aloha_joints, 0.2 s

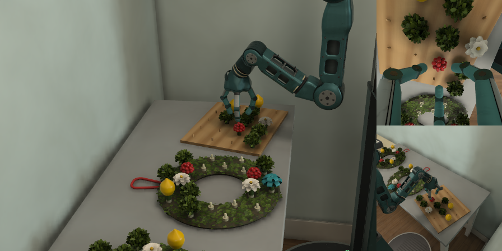R joints 15 -6 130 -12 -85 -165, 364 -103 950, 0 0 -100, -83 56 0, 55, tips 0 -36 152, 31 18 152, -31 18 152. Torso joints 775. Base. Camera 331 1445 1695, 12 -88 -45, -99 -10 -7
[0.269, -0.111, 2.263, -0.211, -1.484, -2.873, 0.37, 0.000, -0.036, 0.152, 0.031, 0.018, 0.152, -0.031, 0.018, 0.152, 0.775, 0.000, 0.000, 0.000]

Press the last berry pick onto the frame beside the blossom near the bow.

[0.267, -0.129, 2.225, -0.218, -1.431, -2.852, 0.38, 0.000, -0.036, 0.152, 0.031, 0.018, 0.152, -0.031, 0.018, 0.152, 0.775, 0.000, 0.000, 0.000]
